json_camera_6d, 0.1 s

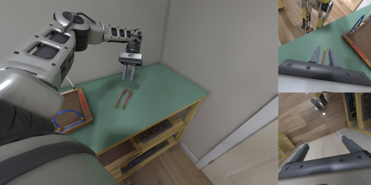R 388 210 130, 0 75 66, -34 -62 70, 110. L -55 -69 514, -17 99 1, -97 -17 19, 29. Base. Head 35 41. Camera 1298, 0 -75 -66
{"right": {"position": [0.388, 0.210, 0.130], "rotation": [-0.939, 0.227, -0.259, -0.344, -0.620, 0.705], "gripper": 0.110}, "left": {"position": [-0.055, -0.069, 0.514], "rotation": [-0.189, -0.027, -0.982, -0.967, -0.166, 0.191], "gripper": 0.029}, "base": [0.000, 0.000, 0.000], "head": [0.619, 0.722]}

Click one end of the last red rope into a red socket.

{"right": {"position": [0.388, 0.210, 0.131], "rotation": [-0.939, 0.227, -0.258, -0.344, -0.620, 0.705], "gripper": 0.110}, "left": {"position": [-0.062, -0.037, 0.534], "rotation": [-0.182, -0.026, -0.983, -0.970, -0.160, 0.183], "gripper": 0.029}, "base": [0.000, 0.000, 0.000], "head": [0.619, 0.722]}
